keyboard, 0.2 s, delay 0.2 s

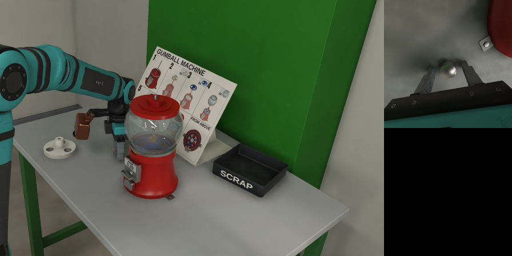R -175 761 1178, 0 100 0, 32 0 -95, 60. Camera 776, 5 48 87, 100 -9 0

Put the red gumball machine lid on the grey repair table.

> r21
